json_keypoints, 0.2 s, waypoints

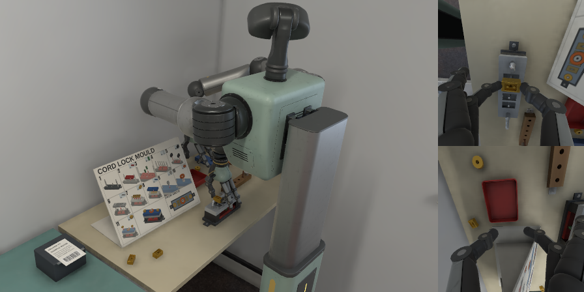R 533 -172 153, 0 0 -100, -99 -11 0, 44, tips 0 -32 145, 23 103 129, 0 30 146, -23 100 131. L 300 -85 103, -2 0 -100, 99 10 -2, 29, tips 0 24 145, 23 -78 145, 0 -23 146, -23 -87 141. Base. Camera -600 1012 1018, 58 -69 -44, -74 -67 8
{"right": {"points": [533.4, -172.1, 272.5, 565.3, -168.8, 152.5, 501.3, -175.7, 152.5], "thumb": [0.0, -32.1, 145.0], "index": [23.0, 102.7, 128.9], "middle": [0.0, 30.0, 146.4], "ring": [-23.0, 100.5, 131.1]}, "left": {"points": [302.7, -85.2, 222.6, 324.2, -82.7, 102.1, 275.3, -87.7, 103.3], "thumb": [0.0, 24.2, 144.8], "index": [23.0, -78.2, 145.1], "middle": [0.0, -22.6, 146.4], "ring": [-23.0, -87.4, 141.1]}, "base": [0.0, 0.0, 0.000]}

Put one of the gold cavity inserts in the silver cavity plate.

{"right": {"points": [533.0, -172.8, 272.4, 564.8, -169.6, 152.4, 501.2, -176.4, 152.4], "thumb": [0.0, -32.5, 144.9], "index": [23.0, 103.1, 128.4], "middle": [0.0, 30.1, 146.3], "ring": [-23.0, 103.5, 128.1]}, "left": {"points": [302.3, -86.2, 215.9, 316.3, -84.3, 95.6, 282.3, -87.8, 96.4], "thumb": [0.0, 16.6, 142.3], "index": [23.0, -77.9, 145.3], "middle": [0.0, -11.6, 142.8], "ring": [-23.0, -89.5, 140.0]}, "base": [0.0, -0.1, 0.000]}
